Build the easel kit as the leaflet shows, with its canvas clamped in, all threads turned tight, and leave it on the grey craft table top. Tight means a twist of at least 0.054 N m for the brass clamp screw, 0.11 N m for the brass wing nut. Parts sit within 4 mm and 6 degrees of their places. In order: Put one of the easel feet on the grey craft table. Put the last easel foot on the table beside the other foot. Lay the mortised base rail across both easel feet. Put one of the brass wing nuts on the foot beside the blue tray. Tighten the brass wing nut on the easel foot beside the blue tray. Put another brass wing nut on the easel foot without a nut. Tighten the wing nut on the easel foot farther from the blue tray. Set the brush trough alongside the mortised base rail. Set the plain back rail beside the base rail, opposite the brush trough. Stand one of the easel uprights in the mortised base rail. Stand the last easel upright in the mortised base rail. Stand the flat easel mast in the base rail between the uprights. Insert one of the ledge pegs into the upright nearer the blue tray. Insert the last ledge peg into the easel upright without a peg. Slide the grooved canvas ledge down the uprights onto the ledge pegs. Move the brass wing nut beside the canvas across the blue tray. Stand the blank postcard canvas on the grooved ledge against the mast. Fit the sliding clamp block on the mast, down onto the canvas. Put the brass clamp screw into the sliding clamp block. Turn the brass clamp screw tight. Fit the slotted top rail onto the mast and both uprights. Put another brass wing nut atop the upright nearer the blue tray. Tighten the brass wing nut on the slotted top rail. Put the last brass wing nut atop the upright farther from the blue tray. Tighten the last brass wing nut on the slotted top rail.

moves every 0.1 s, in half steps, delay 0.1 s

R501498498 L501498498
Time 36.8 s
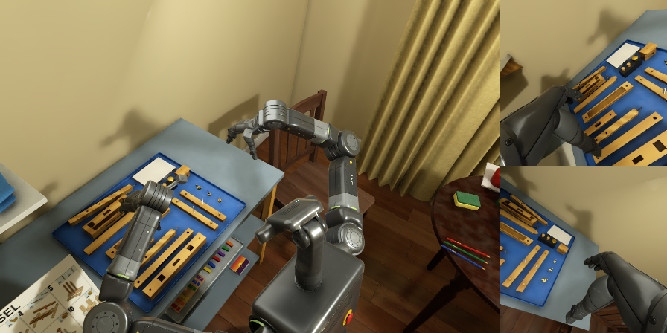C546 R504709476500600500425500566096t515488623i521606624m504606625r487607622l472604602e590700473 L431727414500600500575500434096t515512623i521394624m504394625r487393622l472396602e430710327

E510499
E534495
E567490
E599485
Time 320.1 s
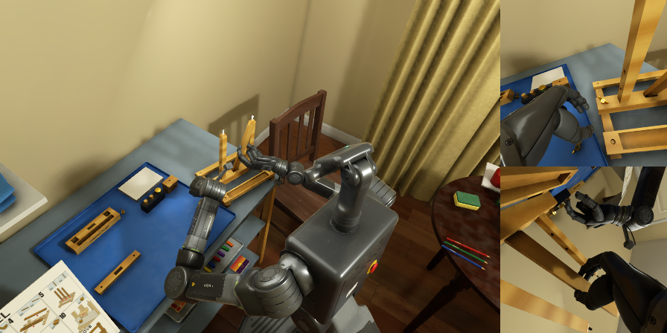C546 R508734503439470573424494435024t515527624i524566625m506566625r490543556l478542550e628770465 L475765473525591534580500440032t515477625i524430626m507430626r490459566l479461560e465752370

R490496489506502494500
R492496490506502494500
R496496491
R501498494501500498500
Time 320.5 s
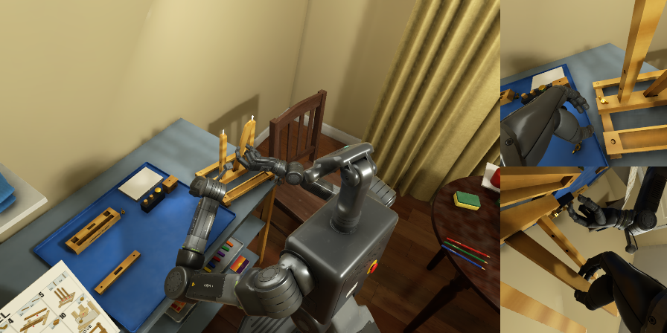C546 R506734502439470573423500436024t515527624i524566625m506566625r490543556l478542550e625772463 L475766473525591534580500440032t515477625i524430626m507430626r490459566l479461560e465752370

R505498496498498499500
R504498498498496499500
R502498501498494499500
R498498503497494498500
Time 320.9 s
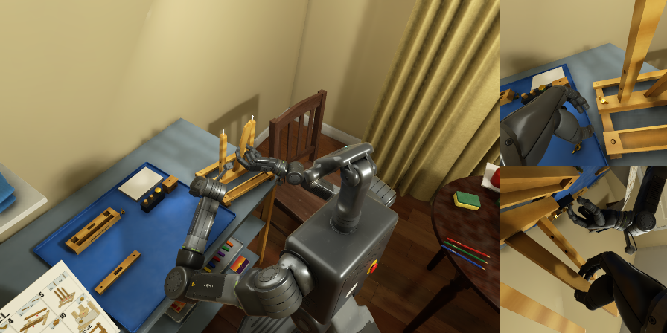C546 R507734501438470573424500435024t515527624i524566625m506566625r490543556l478542550e626771463 L475765473525591534580500440032t515477625i524430626m507430626r490459566l479461560e465752370

R495498504498500496500
R493496500498506496500e466532464
R492496497495510497500
R493496500495510497500
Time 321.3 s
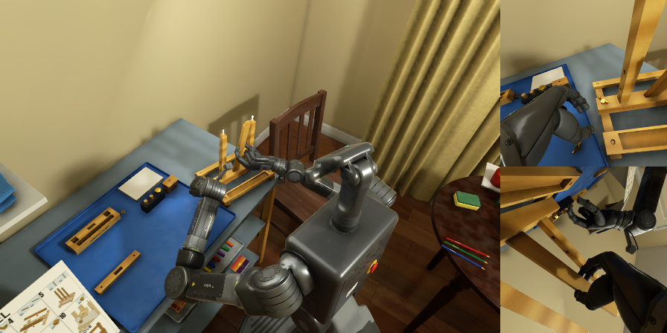C546 R506734502437473573424501435024t515527624i524566625m506566625r490543556l478542550e624772464 L475766473525591534580500440032t515477625i524430626m507430626r490459566l479461560e465752370

R494496506494504494500
R494496510493498493500
R493498515490494494500
R492498514490494494500
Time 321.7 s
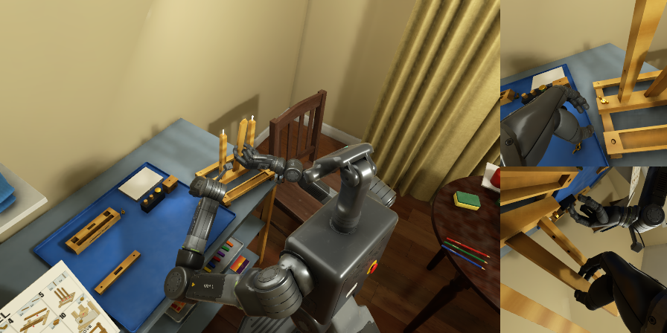C546 R504734503438478576422501437024t514527624i524566625m506566625r490543556l478542550e618775459 L475765473525591534580500440032t515477625i524430626m507430626r490459566l479461560e465752370

R491498511491498492500
R490496508491502492500
R494498506494502494500
hold
